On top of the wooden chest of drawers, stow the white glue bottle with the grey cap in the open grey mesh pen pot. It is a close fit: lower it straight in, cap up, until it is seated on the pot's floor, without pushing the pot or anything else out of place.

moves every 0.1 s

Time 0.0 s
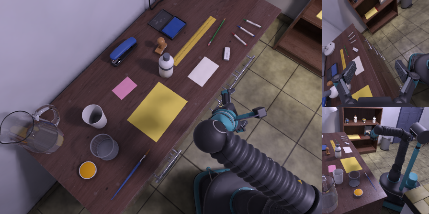C572 R564674304553564555540538416096e610664221

R500500500500500500471
R499500501500499500500
R497500502500498499500
R492500506500494498500
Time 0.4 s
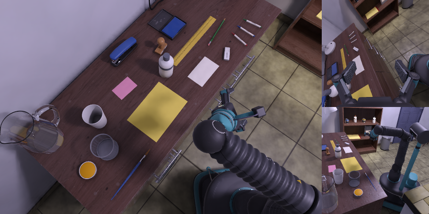C572 R563674304553564556542537417095e610664221

R485500511500489497500
R480499514500486495500
R477499516500483494500
R476500516500482495500
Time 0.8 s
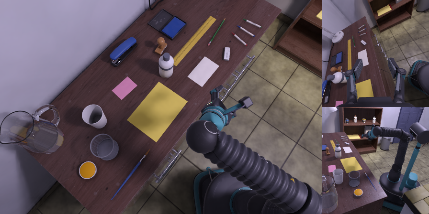C572 R554673311544561566562533429067e608664223

R476500517500482495500
R475500517500482494500
R475500517500482494500
R475500517500482495500
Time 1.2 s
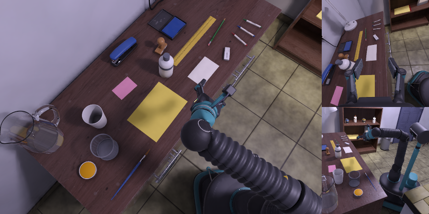C572 R543673318531558576581527447067e605664224

R475500517500482495500
R476500517500481495500
R476501517500481495500
R477501518500482495500
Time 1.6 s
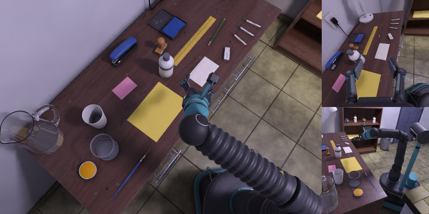C572 R532674325514557581594519471067e603664226

R476501518500482494500
R477501518500482494500
R477503519499482495500
R478503519499482495500
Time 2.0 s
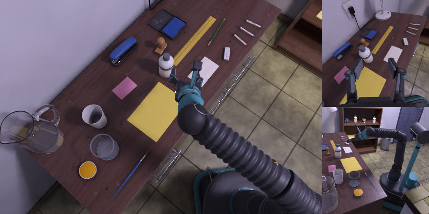C572 R522675333497557582599510496067e600665229

R478504519500482495500
R481504519500482495500
R483505519500483495500
R487506517500486496500
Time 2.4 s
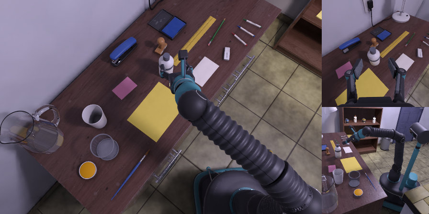C572 R514677341482558579598502521067e596666233

R492506513500490497500
R496504509500493499500
R498503505500496500500
R500500502500498500500
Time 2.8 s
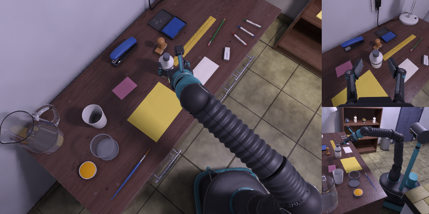C572 R512679344476559577596500529067e595666236

R500500500
hold
hold
R500500501
R499503505
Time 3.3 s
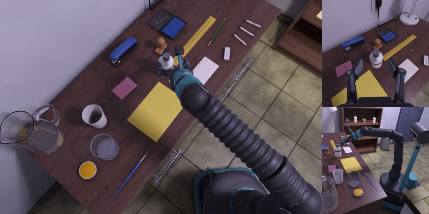C572 R512679345476559577596500530067e595666236

R497508511
R495514519
R494519525
R494519524
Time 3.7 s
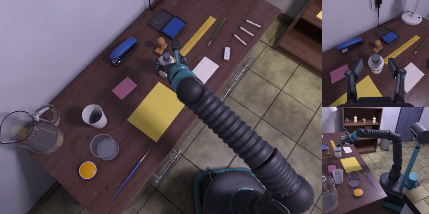C572 R509685353476559577596500530067e591668240

R495514519
R497507512
R499504506
hold
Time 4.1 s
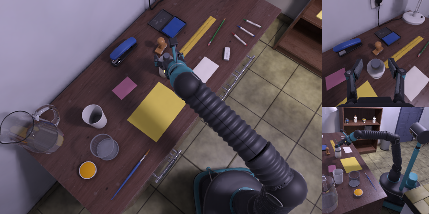C572 R508688358476559577596500530067e589669244

hold
R500500500
hold
R500500500500500500460
R500500500500500500460
R500500500500500500460
hold
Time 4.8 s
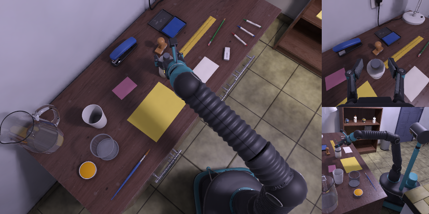C572 R508689358476559577596500530060e589669244

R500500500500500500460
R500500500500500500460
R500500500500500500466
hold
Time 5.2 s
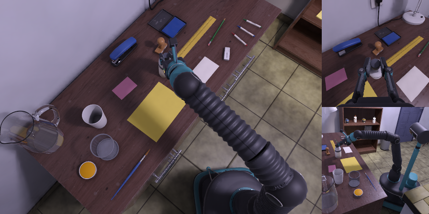C572 R508689358476559577596500530024e589669244

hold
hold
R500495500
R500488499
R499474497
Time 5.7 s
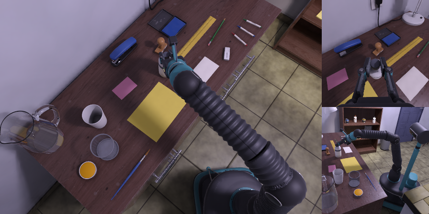C572 R508685358476559577596500530025e588669245

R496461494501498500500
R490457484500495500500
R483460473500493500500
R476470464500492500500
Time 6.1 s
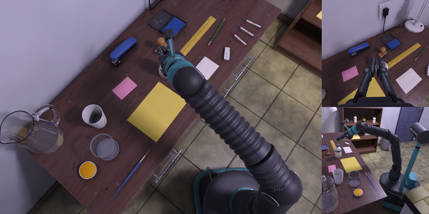C572 R502668349470559575593500537000e586670245

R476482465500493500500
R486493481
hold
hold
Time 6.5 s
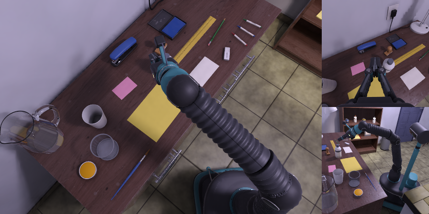C572 R497665342467559574591500541000e585670242

R501500500
R501500500500500500540
R502501502500500500540
R504504504500501500540
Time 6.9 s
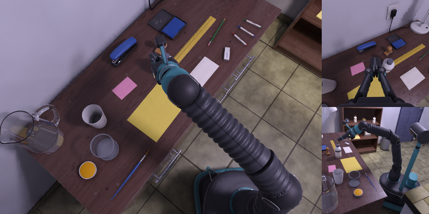C572 R498666342467559574591500541003e585670242

R508509508500502500540
R513514512500503500540
R516517516500503500538
R517518517500503500500
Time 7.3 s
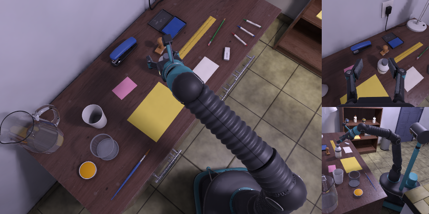C572 R503672348470559575593500537067e588669242

R515521517500503500500
R512523516500504500500
R508525514500504500500
R504525512500503500500
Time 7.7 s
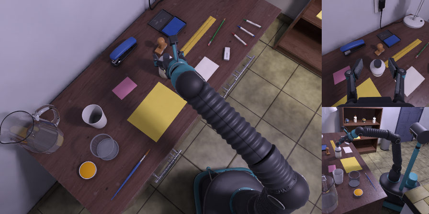C572 R508682355474559577595500532067e589669243

R502522509500503500500
R500517507
R499510504500501500500
R500505502500501500500
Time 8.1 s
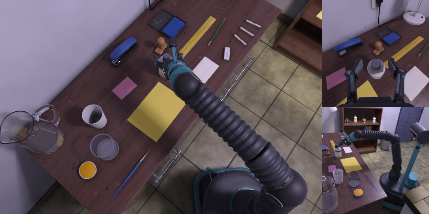C572 R508688357476559577595500530067e589669244

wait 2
R500500499500500500460
R500500500500500500460
R500500500500500500460
hold
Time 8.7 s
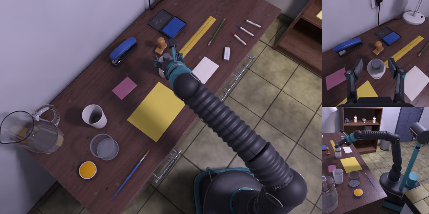C572 R508689357476559577596500529067e589669244

hold
R500499500500500500460
R500499500500500500460
R500500500500500500473
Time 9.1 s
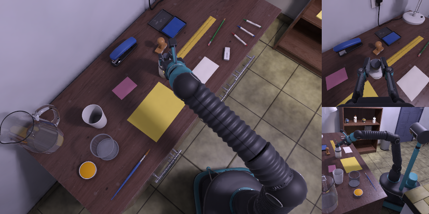C572 R508689357476559577596500529027e588669244

hold
hold
hold
hold
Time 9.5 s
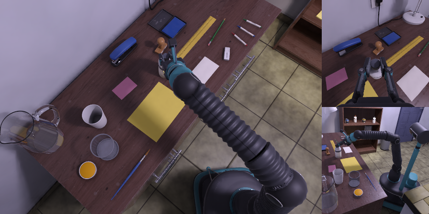C572 R508689357476558578596500529024e588669244

hold
hold
R500496500
R500489499
R499474497500499500500
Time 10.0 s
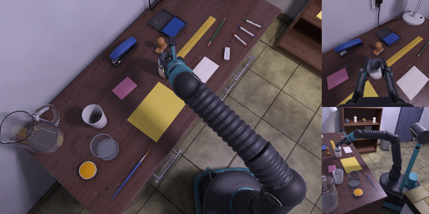C572 R508686357476559577596500530024e588669244

R496461494501498500500
R490456484501496500500
R483458474500493500500
R476467464500492500500
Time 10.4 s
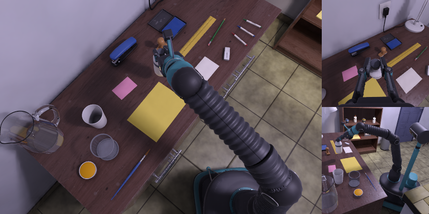C572 R502668349471559575593500537024e586670245

R472478458500492501500
R470484455501491501500
R471486455500491500500
R469490455500492500500
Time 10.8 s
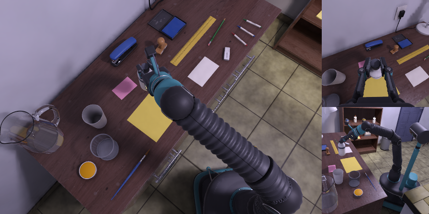C572 R489662329462558571588500548024e585669239

R469492454500492500500
R469494453500491500500
R470496453500491501500
R470498454500492501500
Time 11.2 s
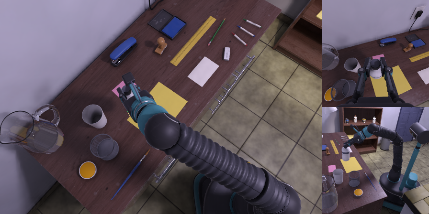C572 R476660309453558566581500558024e583669235

R469500454499492500500
R469501453499491500500
R470501454500491500500
R471500457500492500500
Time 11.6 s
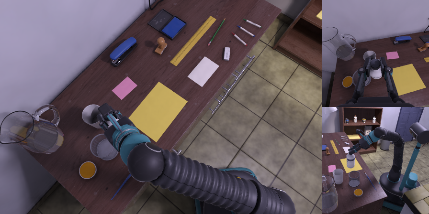C572 R463660289446559560574499567024e579670231

R473501461500493500500
R480500468500494501500
R485500476500496501500
R491500486500497500500
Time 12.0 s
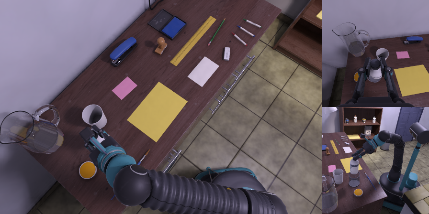C572 R455661276441558556569500573024e574671228

R496500493
hold
R500499500
hold
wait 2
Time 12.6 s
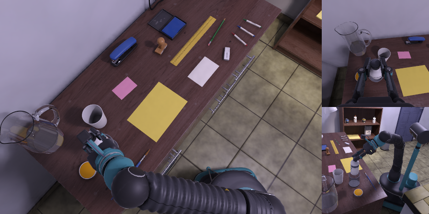C572 R454661276441559555568500573024e573671228

R501503499
R501509499
R500520500
R500529500
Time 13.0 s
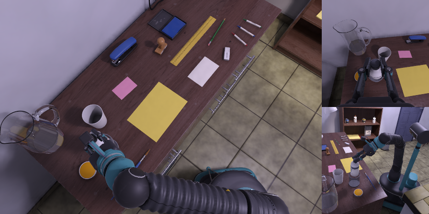C572 R454666275441558555568500573024e576670227

R500534500
R501533499
R501531499
R501527499
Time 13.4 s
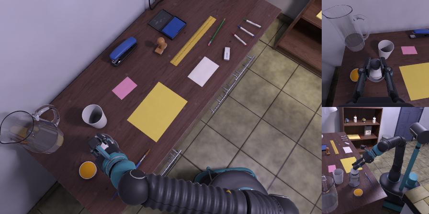C572 R454680275441558556568500573024e581668226

R501522500
R501516500
R501508500
R501503500
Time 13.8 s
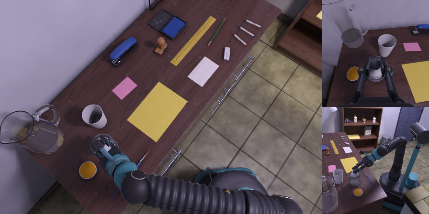C572 R454688275441558555568500573024e583668226

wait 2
R500501500500500500540
R500501500500500500540
R500501500500500500540
R500501500500500499540
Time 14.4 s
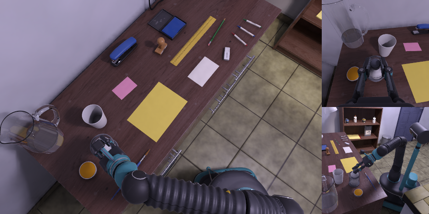C572 R454688275440558555568500573024e583668226

R500501500500500499540
R500500500500500500536
hold
hold
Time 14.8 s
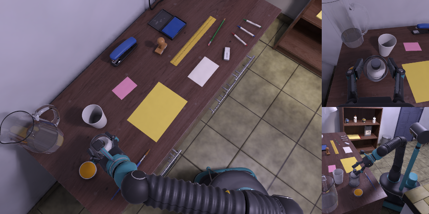C572 R454688275441558555568500573064e583668226

R500499500
R502497498
R506493494
R514484487
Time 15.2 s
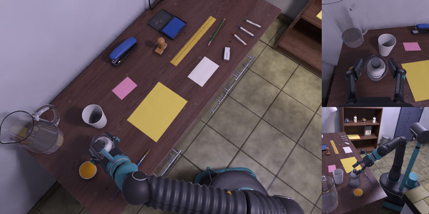C572 R455687274441558555568500573067e584668225

R521476480
R525472476
R525472477
R521477481
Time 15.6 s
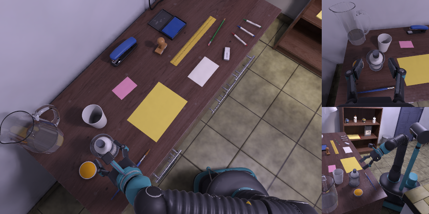C572 R465676265440558555568500573067e593665223

R515483486
R508490492
R504494496
hold
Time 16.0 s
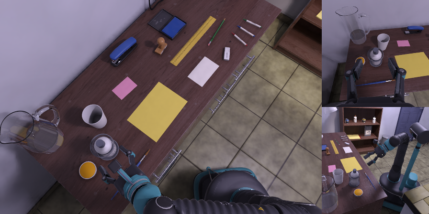C572 R470670261441558555568500573067e596665222

R501500500
hold
hold
hold
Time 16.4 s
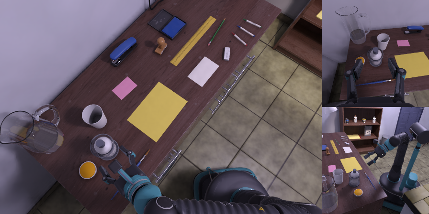C572 R470670261441558555568500573067e597665222

hold
hold
hold
hold
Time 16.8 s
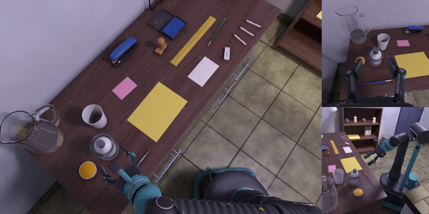C572 R470670261441558555568500573067e597665222

done
